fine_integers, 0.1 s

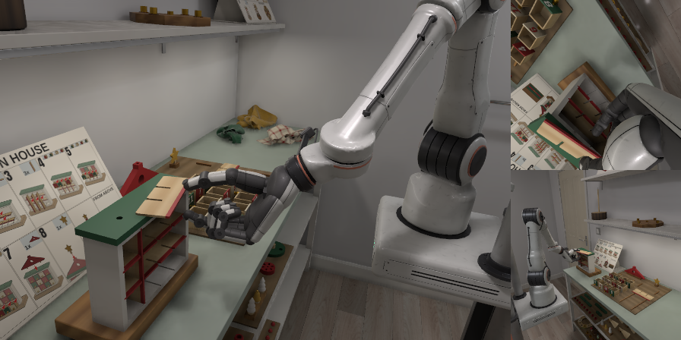R 526 365 1091, 96 27 0, 0 -1 -100, 23, tips 21 35 176, 21 98 178, 9 62 105, -14 57 94, -30 55 84. Base. Camera 232 948 1427, 27 -88 -38, -94 -32 7
52631,36482,109120,-13337,10058,-10134,2307,2135,3544,17639,2132,9781,17804,909,6180,10520,-1419,5738,9369,-3029,5526,8445,0,0,0

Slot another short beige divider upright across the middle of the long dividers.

52877,36530,109087,-13316,10135,-10149,2273,2152,3529,17654,2173,9704,17811,887,6138,10517,-1434,5723,9360,-2983,5529,8440,1,0,0
